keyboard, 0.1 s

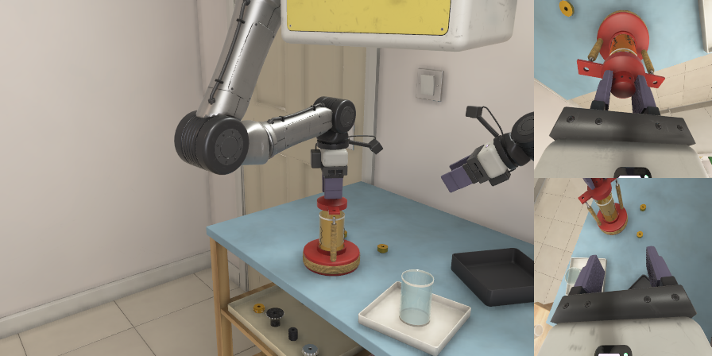R 380 360 1004, -70 58 42, 51 0 86, 66. L 136 414 1087, 0 100 0, 1 0 -100, 32. Base. Camera 598, -1 33 94, 100 3 0

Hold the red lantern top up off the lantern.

L> x8
